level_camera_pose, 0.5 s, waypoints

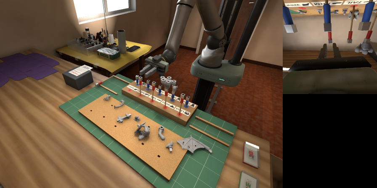R 15 339 590, -62 4 -78, 78 6 -62, 19. Base. Camera 491, 0 61 79, 100 0 0
R504585398438504422578506438019 B500500500

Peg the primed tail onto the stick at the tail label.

R493576391436536432575510435019
